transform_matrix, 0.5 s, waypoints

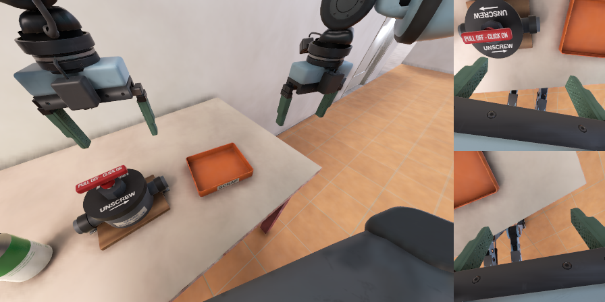R 469 -307 250, 0 0 -100, 0 -100 0, 110. L 488 100 279, 0 0 -100, 0 -100 0, 110. Base. Camera 213 -25 463, 66 -22 -72, -31 -95 0
right matrix: 1.000 0.000 0.001 0.469 0.000 -1.000 0.000 -0.307 0.001 0.000 -1.000 0.250; gripper: 0.110
left matrix: 1.000 0.000 0.000 0.488 0.000 -1.000 0.000 0.100 0.000 0.000 -1.000 0.279; gripper: 0.110
base: 0.000 0.000 0.000

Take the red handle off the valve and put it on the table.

right matrix: 1.000 0.000 0.001 0.468 0.000 -1.000 -0.001 -0.321 0.001 0.001 -1.000 0.250
left matrix: 0.987 0.161 0.000 0.489 0.161 -0.987 0.000 0.114 0.000 0.000 -1.000 0.279; gripper: 0.078
base: 0.000 -0.001 -0.001
